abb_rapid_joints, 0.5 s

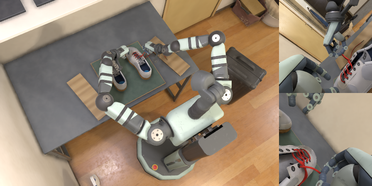R joints 118 28 50 105 27 24 -30, 586 -73 874, 20 17 -97, 95 23 23, 0, tips 15 34 91, 16 44 92, 5 37 53, -8 36 47. L joints 106 33 68 75 24 -37 -95, 597 63 927, 5 -29 -95, -27 92 -30, 9, tips 13 -24 104, 13 -55 105, 5 -37 63, -8 -34 56. Torso joints 639. Base. Camera -35 455 2260, 26 -23 -94, -52 -85 6
T_ROB_R: MoveAbsJ [118.2,27.9,49.6,105.4,27.4,24.0,-30.5], vmax, fine, tool0;
T_ROB_R: g_MoveTo 0.0;
T_ROB_R: Set_thumb [14.7,34.0,91.2];
T_ROB_R: Set_index [16.3,43.5,91.8];
T_ROB_R: Set_middle [5.1,37.4,52.6];
T_ROB_R: Set_ring [-8.2,35.7,47.1];
T_ROB_L: MoveAbsJ [105.7,32.9,68.3,74.6,23.9,-37.3,-94.9], vmax, fine, tool0;
T_ROB_L: g_MoveTo 9.3;
T_ROB_L: Set_thumb [12.7,-23.8,104.4];
T_ROB_L: Set_index [12.7,-54.8,105.0];
T_ROB_L: Set_middle [5.2,-36.6,62.5];
T_ROB_L: Set_ring [-8.3,-33.5,55.7];
Set_torso [639.5];
Set_base [0.0,0.0,0.0];

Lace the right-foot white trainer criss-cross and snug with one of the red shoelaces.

T_ROB_R: MoveAbsJ [113.1,34.2,47.5,101.5,9.7,13.6,-46.5], vmax, fine, tool0;
T_ROB_R: Set_thumb [15.8,41.7,86.4];
T_ROB_R: Set_index [17.2,37.1,87.9];
T_ROB_R: Set_middle [5.2,37.4,52.5];
T_ROB_R: Set_ring [-8.2,34.9,47.8];
T_ROB_L: g_MoveTo 9.4;
T_ROB_L: Set_thumb [12.7,-23.3,104.3];
T_ROB_L: Set_index [12.7,-55.5,105.2];
T_ROB_L: Set_middle [5.1,-37.1,62.1];
T_ROB_L: Set_ring [-8.4,-33.8,55.3];
Set_base [-0.1,0.0,0.0];
